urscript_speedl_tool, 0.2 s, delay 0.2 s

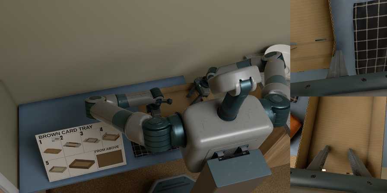R 350 1532 1049, -37 92 -9, -25 0 97, 60. L 103 1514 884, 0 100 -1, 25 -1 -97, 0. Base. Camera 1550, 3 82 57, 100 -4 0

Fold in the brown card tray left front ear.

speedl(in_tool([0.000, 0.000, 0.000, 0.00, 0.00, 0.00]), a=5) # right
rq_move(135) # right
speedl(in_tool([-0.001, -0.005, 0.001, 0.00, 0.00, 0.00]), a=5) # left
rq_move(254) # left
set_base([0.000, 0.000, 0.00])
